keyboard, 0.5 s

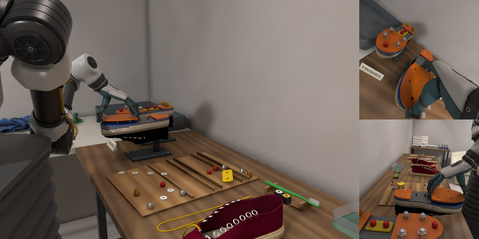R -230 254 1072, 0 100 6, 88 -3 48, 96, tips 15 -22 117, 20 113 120, 5 113 121, -13 113 118, -28 104 102. Base. Camera 418, 0 24 97, 100 1 0

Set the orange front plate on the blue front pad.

> f2 w2
